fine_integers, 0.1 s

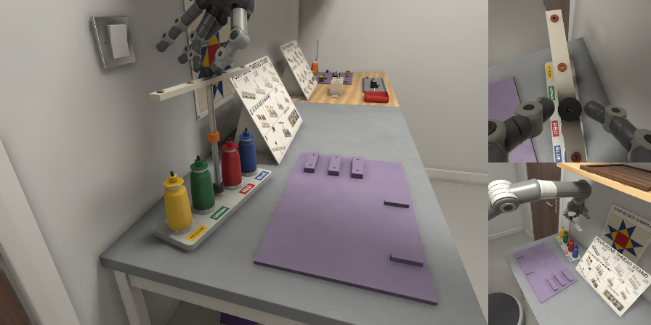R 795 -47 328, 19 48 -86, 93 -36 1, 34, tips 0 -29 176, 30 125 157, 0 27 178, -30 125 157. Base. Camera 511 503 404, 33 -83 -44, -94 -35 -4
79512,-4701,32757,-22852,-15692,-6407,3362,0,-2947,17596,3034,12487,15657,0,2745,17815,-3035,12455,15674,0,0,0

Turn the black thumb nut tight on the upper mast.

79649,-4748,32643,-21218,-17284,-5939,3340,0,-2976,17627,3034,12540,15606,0,2718,17807,-3034,12415,15712,0,-1,0
